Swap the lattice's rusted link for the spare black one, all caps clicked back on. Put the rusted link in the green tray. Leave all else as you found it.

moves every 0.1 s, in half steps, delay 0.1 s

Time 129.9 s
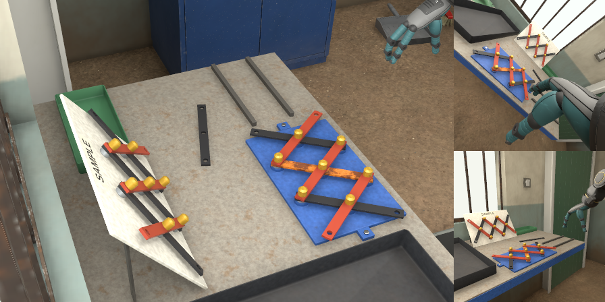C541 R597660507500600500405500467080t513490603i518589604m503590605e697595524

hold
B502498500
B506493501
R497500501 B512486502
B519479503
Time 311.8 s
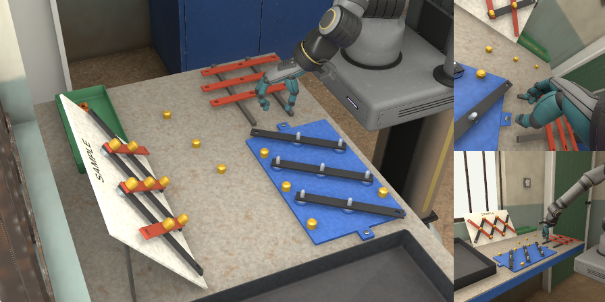C541 R531692508501600498403501526032t512517605i520561605m505561605e589597558

R473500551503554499500
R473498551502554501500
R473498551502554501500
R473500551502554501500
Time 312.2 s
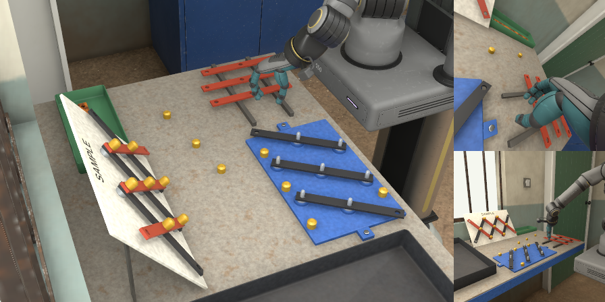C541 R527692516501600499415501552032t512517605i520561605m505561605e588598556

R474500550500554500500
R473500551500554500500
R474502550500554500500
R474506550503554499500
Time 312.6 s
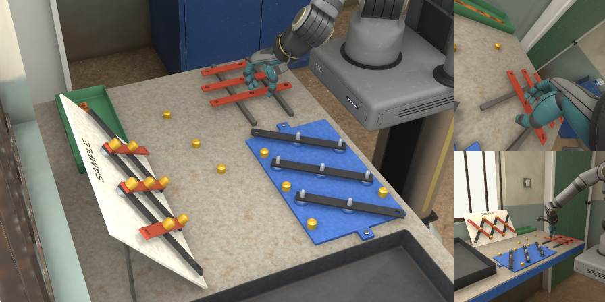C541 R523692524500600499432501574032t512517605i520561605m505561605e586599553

R477516542503552499500
R484532534503548499500
R490544520500536500500
R495548511500524500500
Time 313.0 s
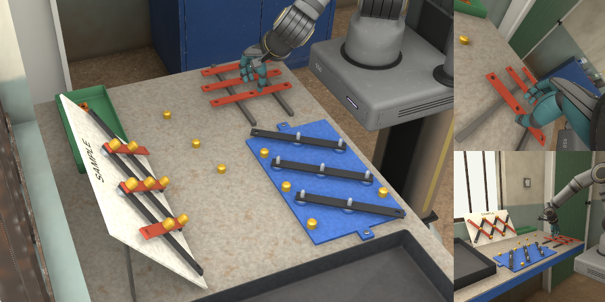C541 R520695530500600500455500589032t512517605i520561605m505561605e583602547

R497540505
R498526504500504500500
hold
hold
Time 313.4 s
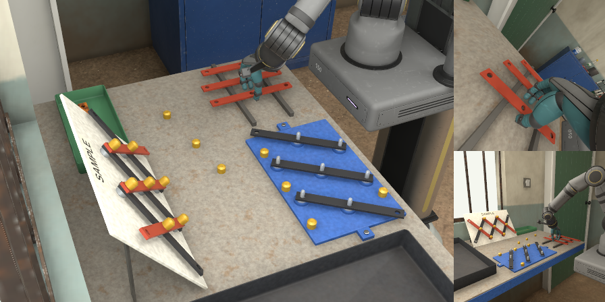C541 R520701531500600500461500592032t512517605i520561605m505561605e582604543

hold
hold
Rt500504500i500498500m500498500
Rt500506500i500496500m500495500
hold
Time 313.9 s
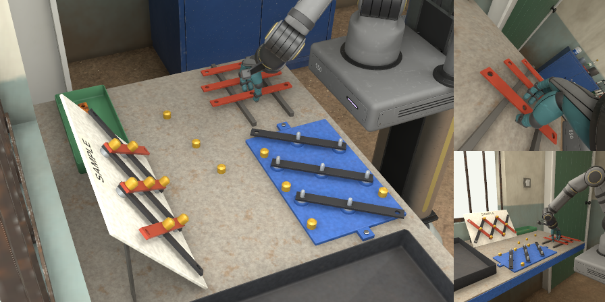C541 R520701531500600500461500592027t512520605i520560605m505560605e582604543

Rt500505500i500496500m500495500
Rt500505500i500496500m500495500
Ri500496500m500495500
Rt500499500i500496500m500495500
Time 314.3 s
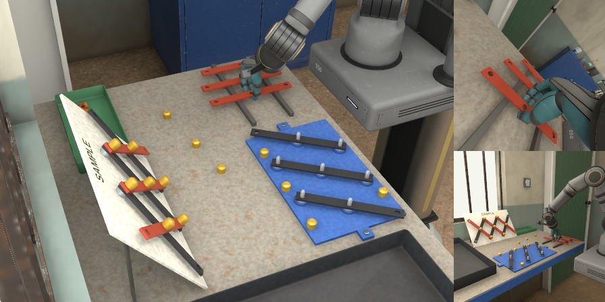C541 R520701531500600500461500592017t512525605i520555605m505554605e582604543

Ri500496501m501500500
Ri500496500
Ri500494500m500502500
Rt501507499i499497499m500497499
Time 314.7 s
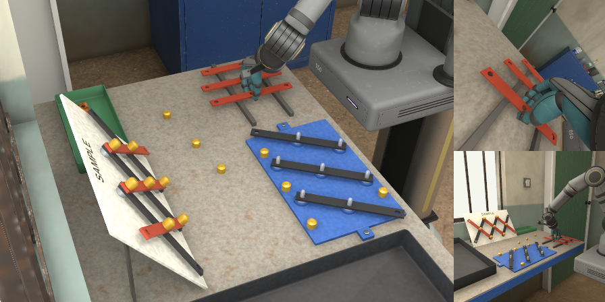C541 R520701531500600500461500592018t512522605i521551606m506554605e582604543

Rt502516496i498494498m499492498
Rt502524492i498491496m499489496
Ri498489496m499490496
Rt502523491m500489495
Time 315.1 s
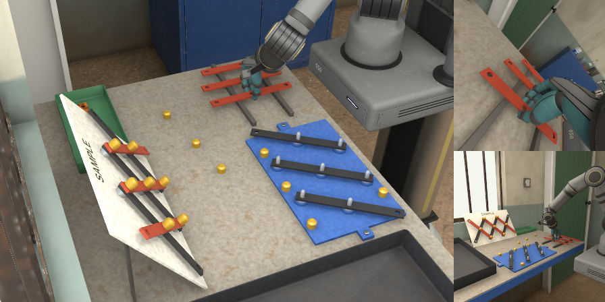C541 R520701531500600500461500592013t512525605i520551605m505552605e582604543

Ri498488496
hold
Rt503522492
hold
hold
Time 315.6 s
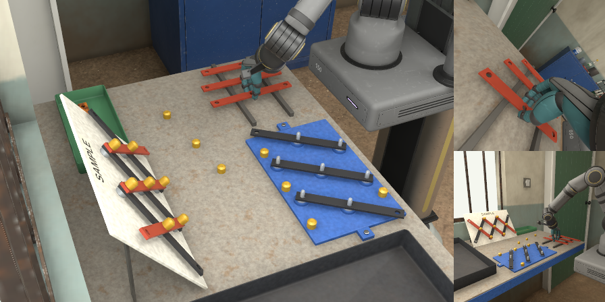C541 R520701531500600500461500592013t512525605i520551606m506551605e582604543

Rt504522492
hold
hold
hold
hold
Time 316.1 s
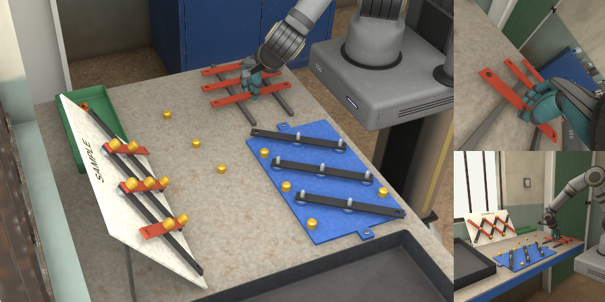C541 R520701531500600500461500592013t513525605i521551606m506551605e582604543

hold
hold
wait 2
R498482499
R499464497500498500500
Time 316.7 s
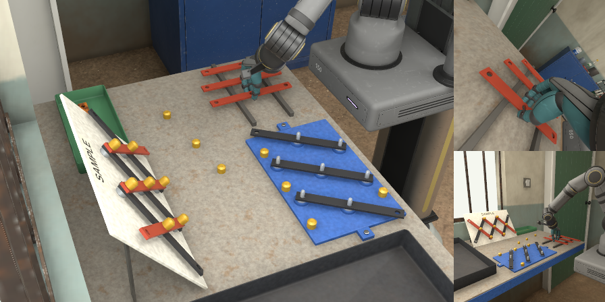C541 R520701531500600500461500592013t513525605i521551606m506551605e582604543

R506446483500494500500
R516438466500488500500
R533450431500480500500
R548468401500476500500
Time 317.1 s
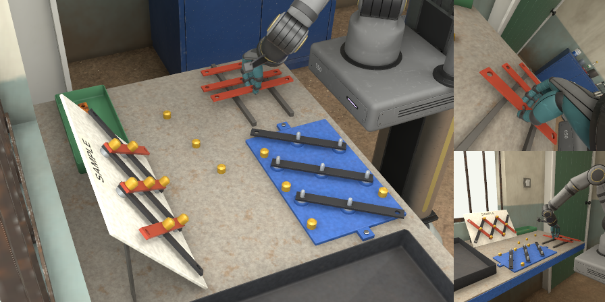C541 R521694528500600500458500591013t514525605i521551606m506551605e584602547

R559486377500474500500
R565496365500472500500
R568498362500472500500
R568500362500470500500
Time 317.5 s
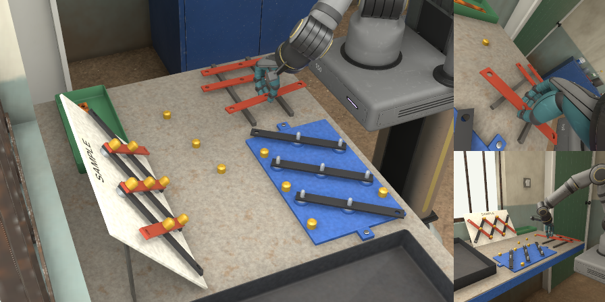C541 R530691510500600500446500584013t514525605i521551606m506551605e587604541

R568500362498472499500
R569500360498470499500
R569498360498472499500
R569498360498470499500
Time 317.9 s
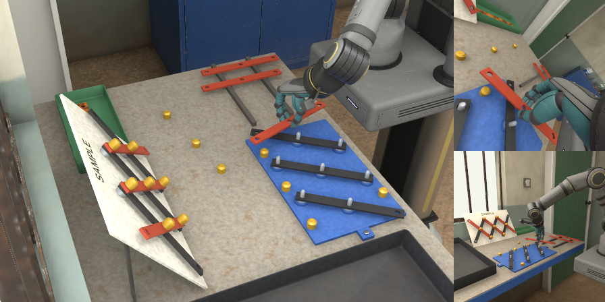C541 R540691489500600500434500575013t514525605i521551606m506551605e590609532

R567498361498472499500
R566500363498470499500
R565500365500472500500
R564500371500472500500
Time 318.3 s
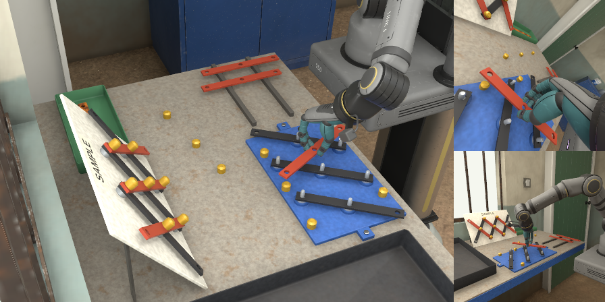C541 R550691467500600500423500564013t514525605i521551606m506551605e592619522

R557500385500476500500
R548500401498480499500
R535502426
R525506448
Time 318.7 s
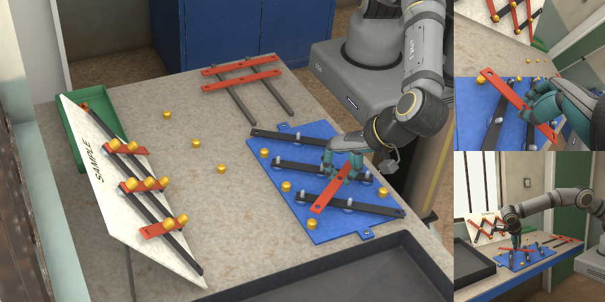C541 R559691450500600501416499554013t514525605i521551606m506551605e593633513

R514506471
hold
hold
hold
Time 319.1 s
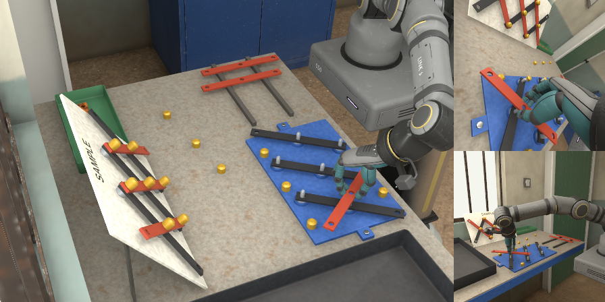C541 R561692444500600500415500553013t514525605i521551606m506551605e593639511

hold
hold
R498506504497498501500
R497512505
R497514505
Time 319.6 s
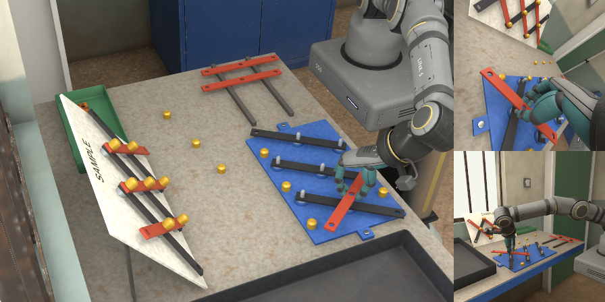C541 R561693444500600500415500552013t514525605i521551606m506551605e594638511

hold
R498506504
R499504502
R499506502
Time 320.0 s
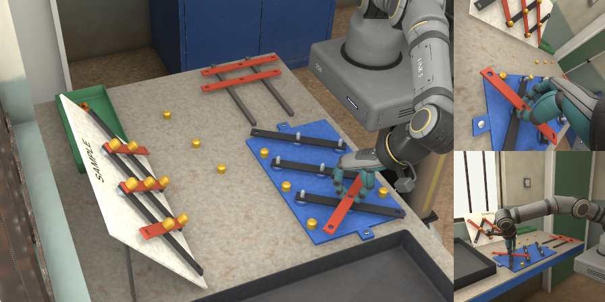C541 R561695445500600499415500552013t514525605i521551606m506551605e594637511

R499508502
hold
hold
hold
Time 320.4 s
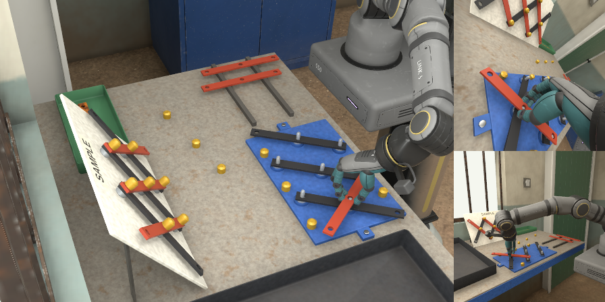C541 R561696445500600499415500552013t514525605i521551606m506551605e594638511

hold
R499500502497500501500
R501502503495500502500
R500504504494500504500
R501506503494500504500
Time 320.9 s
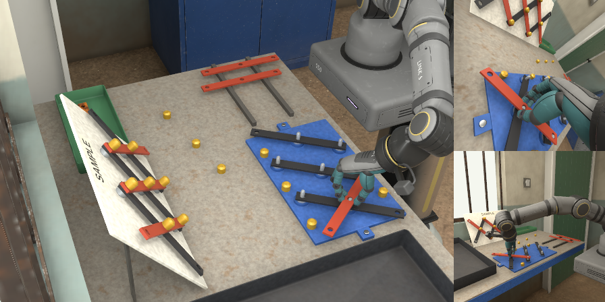C541 R561696445499600498415500552013t514525605i521551606m506551605e594636512

R498506504494500504500
R499506502494500504500
hold
hold
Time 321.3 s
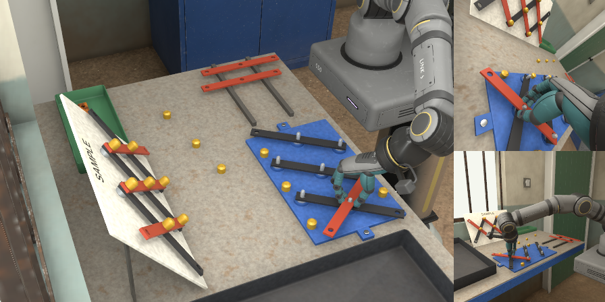C541 R561698445497600495415500552013t514525605i521551606m506551605e595634513

hold
hold
Rt502517495i498491497m499492497
Rt501506499i499497499m500497499
Rt500499500i500501500m500501500
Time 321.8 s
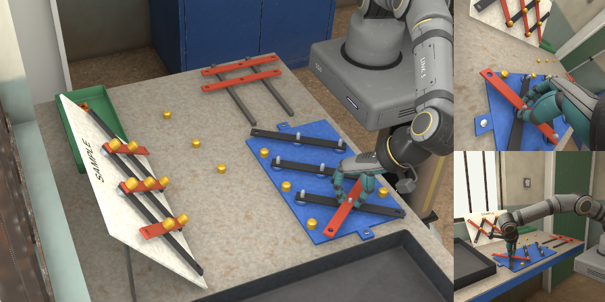C541 R561698445496600494415500552014t514524605i520551606m507551605e596634513

Rt500499500
Rt500499500i500502500m500502500
Rt500498500i500503500m500503500
Rt500495500i500508500m500506500
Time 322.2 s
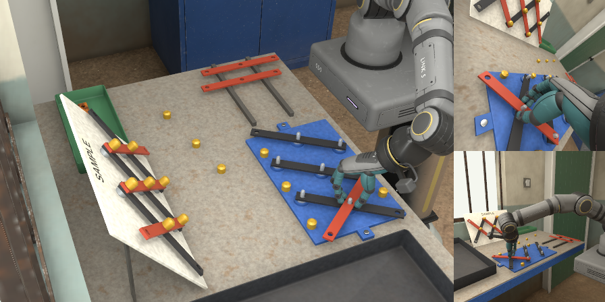C541 R561698445497600494415500552018t514523605i520553606m507553605e596634513

Rt499491499i500511499m499509500
Rt499491499i499511499m499507500
Rt499493499i499505499
R499496502t500498500i500500501
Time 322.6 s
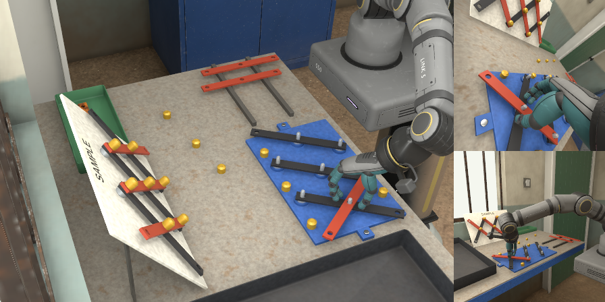C541 R561698445497600494415500552036t513514604i520564605m506562605e596634513

R498480504t500502500i500497500
R496462509500502500500t500504500
R481460535500508500500
R465468568500514500500
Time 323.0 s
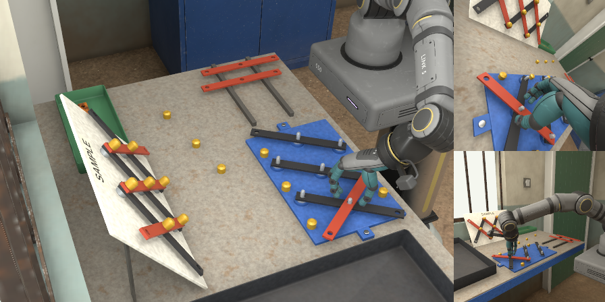C541 R561694446496600494415500553033t513516604i520561605m506562605e596632514

R448482604501520498500
R439492626501522498500
R433496639502524496500
R431500644504526497500
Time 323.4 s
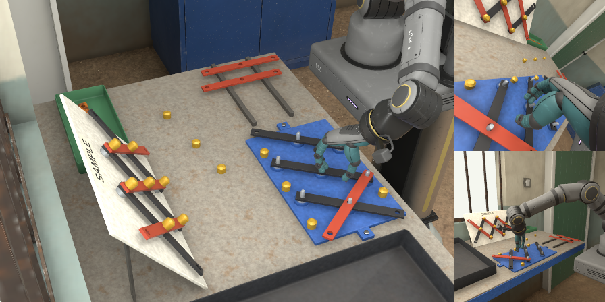C541 R553692462497600494421501561032t513517604i520561605m506562605e594618523

R430500646504526497500
R430500646504526497500
R430500646504526497500
R430500646504526497500
